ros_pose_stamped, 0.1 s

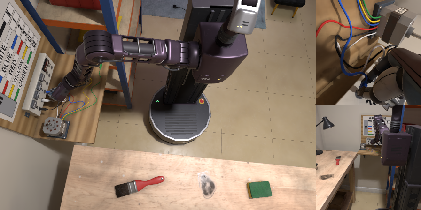R 147 -721 75, -26 -86 -43, 95 -16 -26, 0, tips 12 28 105, 14 45 106, 5 37 54, -9 36 48, -18 35 44. Base. Camera 522 -292 998, -32 6 -94, 2 100 6
pose: {position: {x: 0.1472, y: -0.7206, z: 0.0752}, orientation: {x: 0.598, y: 0.597, z: -0.472, w: 0.251}}
gripper: {position: 0.0004}
thumb: {thumb_x: 0.0122, thumb_y: 0.0283, thumb_z: 0.1053}
index: {index_x: 0.0137, index_y: 0.0454, index_z: 0.1061}
middle: {middle_x: 0.0054, middle_y: 0.0372, middle_z: 0.0536}
ring: {ring_x: -0.0085, ring_y: 0.0358, ring_z: 0.0478}
little: {little_x: -0.0183, little_y: 0.0348, little_z: 0.0436}
base: {forward: 0.0000, left: 0.0000, turn_left: 0.000}

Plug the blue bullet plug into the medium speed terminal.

pose: {position: {x: 0.1450, y: -0.7292, z: 0.0755}, orientation: {x: 0.599, y: 0.596, z: -0.472, w: 0.252}}
gripper: {position: 0.0000}
thumb: {thumb_x: 0.0152, thumb_y: 0.0553, thumb_z: 0.0943}
index: {index_x: 0.0187, index_y: 0.0184, index_z: 0.0931}
middle: {middle_x: 0.0054, middle_y: 0.0382, middle_z: 0.0526}
ring: {ring_x: -0.0085, ring_y: 0.0360, ring_z: 0.0472}
little: {little_x: -0.0179, little_y: 0.0347, little_z: 0.0437}
base: {forward: 0.0001, left: -0.0001, turn_left: -0.001}
